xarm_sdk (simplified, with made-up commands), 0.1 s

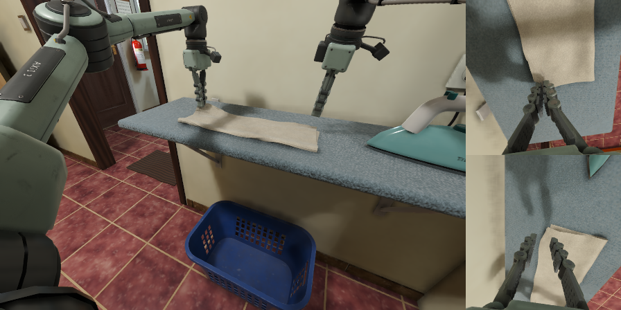R 697 132 937, 24 14 -96, -96 -12 -25, 30. L 630 509 906, 0 0 -100, -99 -13 0, 2. Camera 143 50 1090, 71 47 -53, 55 -83 0
right.set_servo_cartesian([697.1, 132.0, 936.5, -165.3, 6.1, -81.4])
right.set_gripper_position(223)
left.set_servo_cartesian([630.5, 508.8, 905.8, 179.9, 0.0, -82.4])
left.set_gripper_position(13)

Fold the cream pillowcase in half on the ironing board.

right.set_servo_cartesian([697.2, 131.8, 936.4, -165.3, 6.1, -81.4])
left.set_servo_cartesian([634.1, 508.8, 896.8, 180.0, 0.1, -82.4])
left.set_gripper_position(30)
